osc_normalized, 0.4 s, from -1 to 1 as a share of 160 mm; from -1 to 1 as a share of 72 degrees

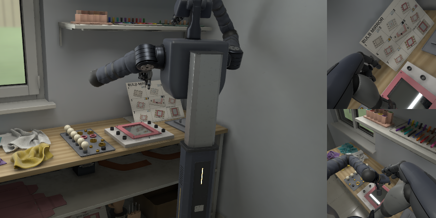R 288 -29 1459, -33 38 -87, 76 65 0, 96, tips 15 -12 123, 21 106 124, 4 106 125, -13 107 122, -28 104 102. L 442 110 1081, 3 -1 -100, -100 9 -3, 56, tips 15 2 125, 15 -94 125, 6 -43 75, -10 -40 66, -21 -39 59. Base. Camera -1414 618 1503, 91 -30 -28, -30 -95 5

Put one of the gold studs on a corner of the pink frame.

[0.000, 0.000, 0.000, 0.000, 0.000, 0.000, -1.00, 0.000, 0.000, 0.000, 0.000, 0.000, 0.000, 0.000, 0.000, 0.000, 0.000, 0.000, 0.000, 0.000, 0.000, 0.000, 0.109, 0.348, -0.260, -0.001, 0.002, 0.160, 0.46, 0.001, -0.094, -0.001, 0.000, 0.086, -0.001, 0.000, 0.000, 0.000, 0.000, 0.000, 0.000, 0.000, 0.000, 0.000, 0.000, 0.000, 0.000]
